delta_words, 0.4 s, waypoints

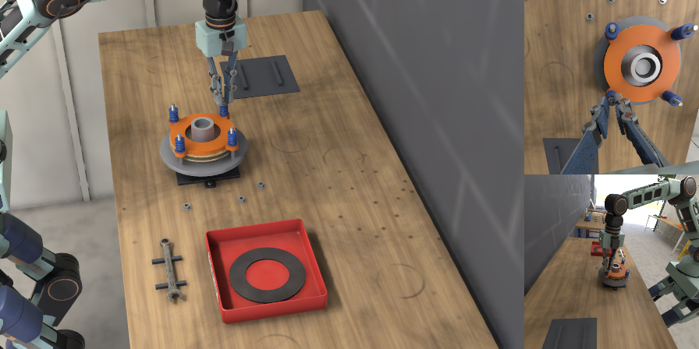R -95 1089 1632, -1 100 0, -89 0 -45, 13. Base. Camera 1231, 0 63 78, 100 1 0

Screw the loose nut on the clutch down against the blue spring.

R down 1 cw 47 close 5 B500500500
